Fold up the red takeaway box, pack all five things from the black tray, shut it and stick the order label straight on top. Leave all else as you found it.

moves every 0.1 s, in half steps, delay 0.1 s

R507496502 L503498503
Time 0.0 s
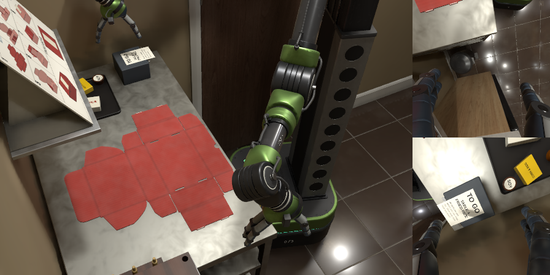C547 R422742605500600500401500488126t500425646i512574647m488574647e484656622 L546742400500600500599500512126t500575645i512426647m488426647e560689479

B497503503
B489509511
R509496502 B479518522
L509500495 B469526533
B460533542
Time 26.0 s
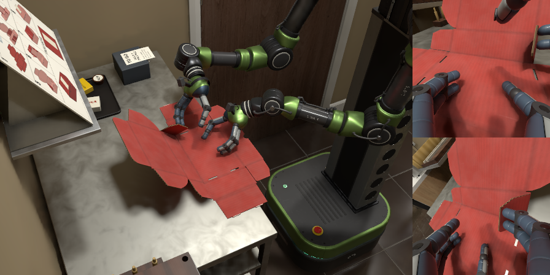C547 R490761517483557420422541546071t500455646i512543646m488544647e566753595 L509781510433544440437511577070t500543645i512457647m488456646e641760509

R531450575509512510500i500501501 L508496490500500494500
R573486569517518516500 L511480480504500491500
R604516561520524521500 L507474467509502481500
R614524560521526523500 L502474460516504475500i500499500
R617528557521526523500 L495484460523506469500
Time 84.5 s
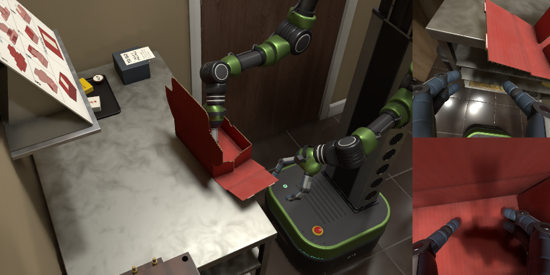C547 R497780511462591483449495586072t500455645i512544646m488544647e578731588 L563785467438573471451493587071t500545645i512456646m488457647e670733525

L463516477499500504500
L453508471
L456490475501502504500
L467460486504504501500
L474440497508506500500
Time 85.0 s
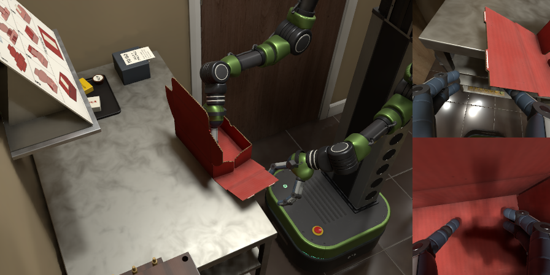C547 R497780511462591483449495586072t500455645i512544646m488544647e578731588 L555785463436571471452491587071t500545645i512456646m488457647e665734520

L474432509512506499500
L468438519514506496500
L464442527514504496500
Rm500501501 L460444530514504496500t500499500i500501500
L460448534514504496500t500495500i500503500m500503500
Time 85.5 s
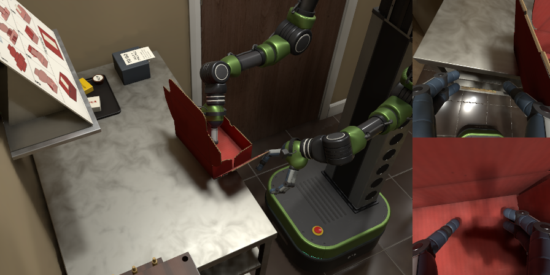C547 R497780511462591483449495586072t500455645i512544646m488544647e578731588 L549771466436574480455485588071t500545645i512456646m488457647e660735516

L458452534512504497500t500492500i500506500m500506500
L455464541509502493500t500499500i500501500m500501500
L452472544504502491500t500501500i500501500m500500499
L449480549501502489500m500499500
L447480550501500489500
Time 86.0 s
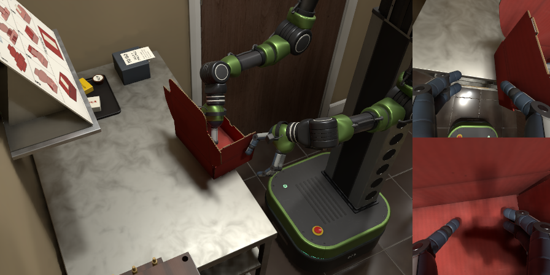C547 R497780511462591483449495586072t500455645i512544646m488544647e578731588 L540763475439578486456481588065t500541645i512460646m488459646e655736511

L448482554499498488500m500501500
L451484555498494484500t500499500i500502500m500503500
Rt500495501 L451498555498492478500
L454518552498490471500
L460540542501492466500t500507501
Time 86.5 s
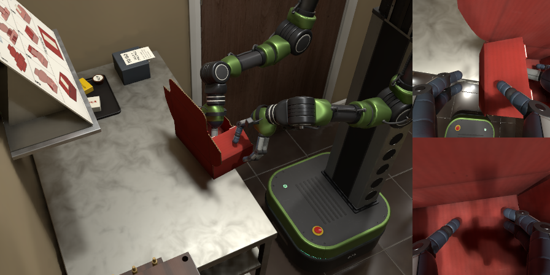C547 R497780511461591483449495586071t500456645i512544646m488544647e578731588 L529760486450585483451488586057t500535645i512461647m488461647e647736506

L469554531503492464500t500502501i500503500m500503500
L480558516505494465500t500496500
L489556505507496471500t500490499i500505500m500505500
Rt500495500 L497548497506496478500t500484497i500509499m500509499
L500538494504498484500t500485497i500511498m500511498
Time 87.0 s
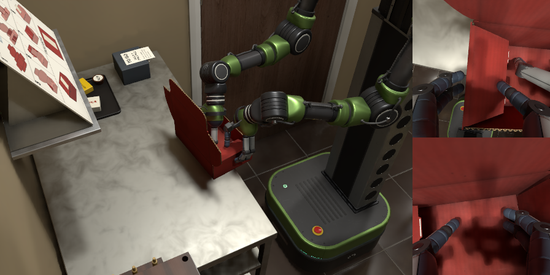C547 R497780511462591483449495586072t500455646i512544646m488543647e578731588 L525771491473595484445498583050t500532645i512465647m488465647e633735504

Rm500502500 L504528493504500491500t500493499i500506499m500506499
L504522491503500495500t500503502i500499501m500499501
R502520501 L506518490503500497500t500502502i500500501m500501501
L504516491501500498500t500499500i500502500m500502500
L504512493
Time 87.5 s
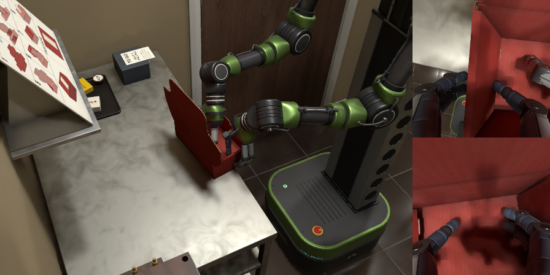C547 R497780511462591483449495586072t500455645i512544646m488543646e578731588 L525777490479597486444500583039t500528645i512471646m488471646e630734503

L504510493t500495499i500504499m500503499
L506508492501500502500i500503500m500503500
Rt500496500m500503501 L506506492500500506500
L505502495499500511500t500497500i500502500m500502500
L505500496499498513500t500496500i500503500m500503500
